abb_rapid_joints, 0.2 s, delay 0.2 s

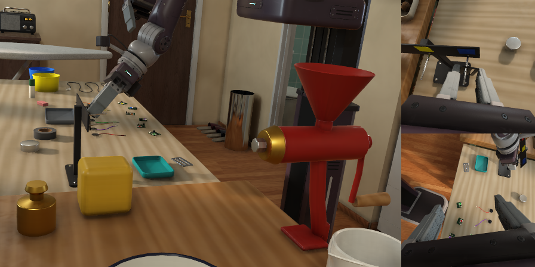R joints -2 56 -3 108 61 50 4, 430 -27 1059, -15 66 -73, 85 46 24, 94. L joints 5 48 73 38 39 -24 138, 560 290 897, 60 31 -74, 17 -95 -26, 31. Torso joints 886. Camera 523 1301 1154, -20 -94 -28, -98 18 9
T_ROB_R: MoveAbsJ [-1.9,55.9,-3.3,107.9,61.4,49.6,4.2], vmax, fine, tool0;
T_ROB_R: g_MoveTo 94.0;
T_ROB_L: MoveAbsJ [5.0,48.1,72.8,38.1,38.8,-24.1,137.8], vmax, fine, tool0;
T_ROB_L: g_MoveTo 31.4;
Set_torso [886.2];

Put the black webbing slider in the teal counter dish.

T_ROB_L: MoveAbsJ [4.8,46.5,74.2,38.8,38.4,-24.5,138.5], vmax, fine, tool0;
T_ROB_L: g_MoveTo 21.0;
